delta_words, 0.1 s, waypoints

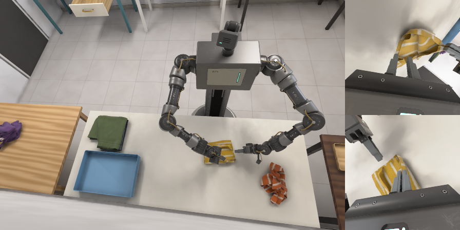R 179 1362 295, 55 83 -7, -30 11 -95, 2. L 300 1423 356, -74 67 9, -67 -73 -13, 24. Base. Camera 2270, -11 90 43, 99 12 0

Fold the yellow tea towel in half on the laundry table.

R down 1 near 1 tipleft 1 open 1 L right 4 up 2 away 2 tipaway 7 ccw 6 tipright 1 open 3 B500500500
